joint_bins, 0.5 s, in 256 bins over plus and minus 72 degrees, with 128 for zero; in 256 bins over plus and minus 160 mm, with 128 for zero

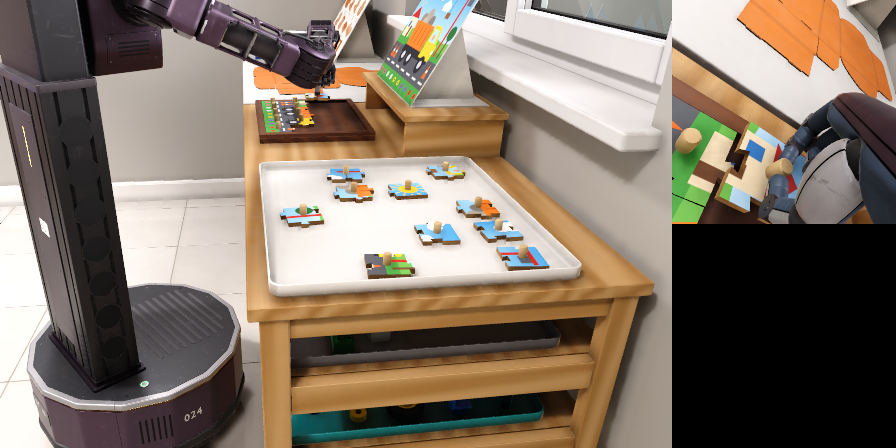R joints 60 28 -62 83 61 -62 2, 583 -38 785, 0 0 -100, 71 70 0, 3, tips 15 28 90, 16 48 91, 6 38 54, -8 35 49, -18 34 45. Torso joints 557. Base. Camera -492 -1240 1161, 63 65 -43, 73 -69 2

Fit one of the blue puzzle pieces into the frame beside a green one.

128 128 128 129 128 128 129 0 128 128 128 128 128 128 128 128 128 128 128 128 128 128 128 128 128 128 128
